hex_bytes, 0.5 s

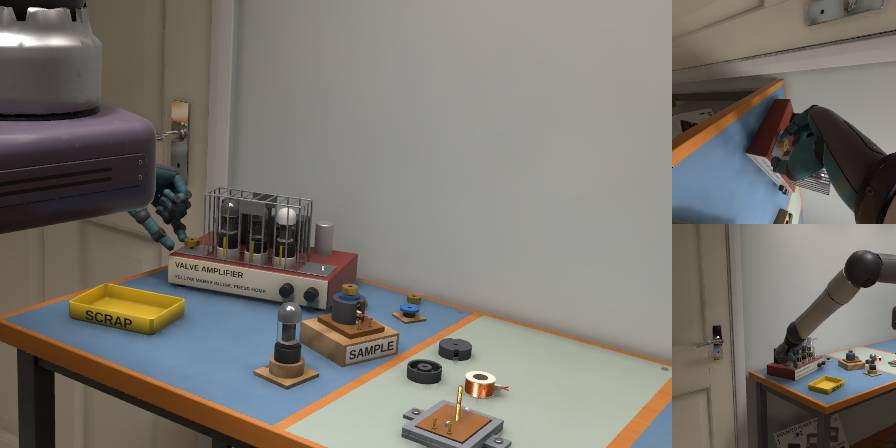R -214 403 1374, 61 77 -19, 30 0 95, 17, tips 15 23 124, 16 67 125, 7 43 74, -10 40 66, -21 39 60. Camera 473, 2 26 97, 100 -7 0

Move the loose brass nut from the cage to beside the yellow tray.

79985B85D800800800CFC8008008007F2834810800800800800800800800800800
